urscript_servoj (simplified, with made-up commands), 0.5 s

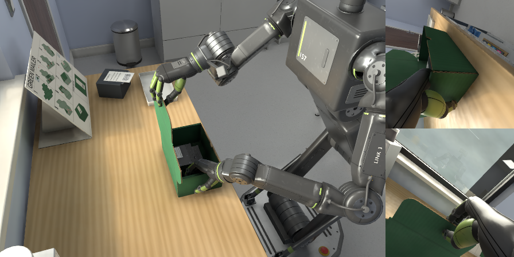R joints 49 3 -41 108 -6 -98 41, 558 -20 1085, 40 0 -91, 91 -1 40, 0, tips 15 36 124, 21 50 124, 4 51 124, -13 51 122, -28 56 109. L joints 20 30 -33 101 -126 55 109, 493 104 824, 56 -2 -83, 1 100 -1, 5, tips 15 -38 124, 21 -58 123, 4 -58 125, -12 -58 122, -28 -58 109. Torso joints 455. Base. Camera 684 717 1641, -21 -72 -66, -96 29 -1
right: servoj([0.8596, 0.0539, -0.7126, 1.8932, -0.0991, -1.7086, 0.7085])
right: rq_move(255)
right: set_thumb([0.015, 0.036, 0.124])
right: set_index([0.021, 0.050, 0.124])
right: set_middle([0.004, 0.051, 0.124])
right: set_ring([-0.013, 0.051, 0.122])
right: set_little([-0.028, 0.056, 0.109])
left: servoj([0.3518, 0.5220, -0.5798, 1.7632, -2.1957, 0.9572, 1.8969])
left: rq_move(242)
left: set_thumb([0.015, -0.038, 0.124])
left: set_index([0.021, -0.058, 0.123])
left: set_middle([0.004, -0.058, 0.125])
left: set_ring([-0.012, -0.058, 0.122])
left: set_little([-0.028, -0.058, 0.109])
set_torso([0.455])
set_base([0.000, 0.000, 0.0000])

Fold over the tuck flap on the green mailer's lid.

right: servoj([0.7149, 0.1414, -0.8770, 2.0360, -0.4348, -1.5204, 0.8622])
right: set_thumb([0.017, 0.053, 0.117])
right: set_index([0.020, 0.042, 0.121])
right: set_middle([0.004, 0.049, 0.123])
right: set_ring([-0.012, 0.047, 0.120])
right: set_little([-0.028, 0.055, 0.109])
left: servoj([0.3375, 0.5233, -0.5809, 1.7519, -2.1946, 0.9302, 1.8725])
left: rq_move(255)
left: set_thumb([0.017, -0.055, 0.118])
left: set_index([0.020, -0.053, 0.122])
left: set_middle([0.005, -0.053, 0.123])
left: set_ring([-0.011, -0.054, 0.121])
left: set_little([-0.028, -0.056, 0.109])
set_base([0.000, 0.000, -0.0001])
